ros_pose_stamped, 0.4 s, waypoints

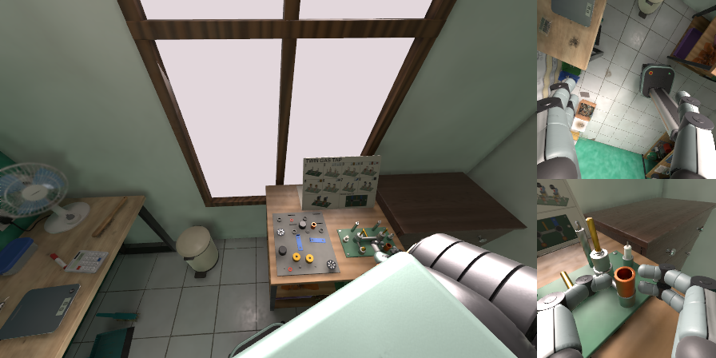R 202 -687 54, 41 -86 -31, -90 -44 2, 30, tips 0 -26 131, 12 21 130, -12 21 131. L 388 453 521, 1 -1 -100, 0 -100 1, 126, tips 0 75 145, 12 -74 147, -12 -74 147. Base. Head -26 46. Camera 124 -35 862, 63 -30 -72, -43 -90 0
right_pose: {position: {x: 0.2019, y: -0.6874, z: 0.0537}, orientation: {x: 0.689, y: -0.424, z: 0.495, w: 0.317}}
right_gripper: {position: 0.0301}
right_thumb: {thumb_x: 0.0000, thumb_y: -0.0258, thumb_z: 0.1306}
right_index: {index_x: 0.0115, index_y: 0.0215, index_z: 0.1305}
right_middle: {middle_x: -0.0115, middle_y: 0.0213, middle_z: 0.1306}
left_pose: {position: {x: 0.3881, y: 0.4526, z: 0.5211}, orientation: {x: 1.000, y: 0.000, z: 0.007, w: 0.004}}
left_gripper: {position: 0.1261}
left_thumb: {thumb_x: 0.0000, thumb_y: 0.0751, thumb_z: 0.1454}
left_index: {index_x: 0.0115, index_y: -0.0741, index_z: 0.1465}
left_middle: {middle_x: -0.0115, middle_y: -0.0741, middle_z: 0.1465}
base: {forward: 0.0000, left: 0.0000, turn_left: 0.000}
head: {pan: -0.449, tilt: 0.801}

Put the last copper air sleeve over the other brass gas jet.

right_pose: {position: {x: 0.2015, y: -0.6881, z: 0.0566}, orientation: {x: 0.689, y: -0.424, z: 0.495, w: 0.317}}
right_gripper: {position: 0.0338}
right_thumb: {thumb_x: 0.0000, thumb_y: -0.0262, thumb_z: 0.1292}
right_index: {index_x: 0.0115, index_y: 0.0244, index_z: 0.1304}
right_middle: {middle_x: -0.0115, middle_y: 0.0248, middle_z: 0.1306}
left_pose: {position: {x: 0.3879, y: 0.4526, z: 0.5211}, orientation: {x: 1.000, y: 0.000, z: 0.007, w: 0.004}}
base: {forward: -0.0001, left: -0.0001, turn_left: 0.000}
